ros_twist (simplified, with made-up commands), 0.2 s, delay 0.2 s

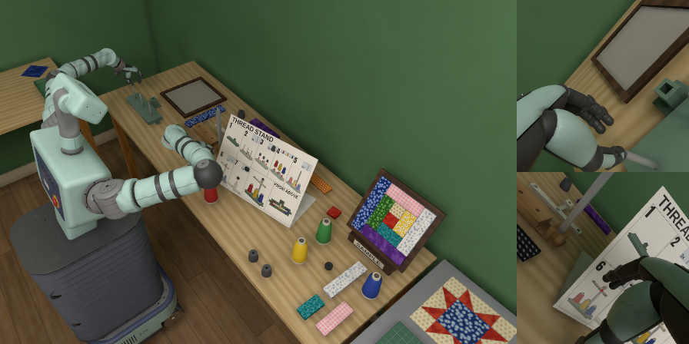R 479 -97 160, 0 0 -100, 100 0 0, 81, tips 13 -10 103, 18 89 104, 3 90 105. L 548 620 113, 0 0 -100, -100 1 0, 25, tips 13 -21 104, 20 -59 106, 5 -59 105. Base. Camera -60 -1133 1287, 43 54 -72, 78 -63 1

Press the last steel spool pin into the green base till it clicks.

right_twist: {linear: {x: 0.000, y: 0.000, z: 0.000}, angular: {x: 0.00, y: 0.00, z: 0.00}}
right_gripper: {position: 0.081}
right_thumb: {thumb_x: 0.000, thumb_y: 0.000, thumb_z: 0.000}
right_index: {index_x: 0.010, index_y: 0.000, index_z: 0.000}
right_middle: {middle_x: 0.005, middle_y: 0.000, middle_z: 0.000}
left_twist: {linear: {x: 0.000, y: 0.000, z: 0.000}, angular: {x: 0.00, y: 0.00, z: 0.00}}
left_gripper: {position: 0.029}
left_thumb: {thumb_x: 0.002, thumb_y: 0.010, thumb_z: 0.001}
left_index: {index_x: 0.000, index_y: 0.000, index_z: 0.000}
left_middle: {middle_x: 0.000, middle_y: 0.000, middle_z: 0.000}
cmd_vel: {linear: {x: 0.000, y: 0.000}, angular: {z: 0.00}}
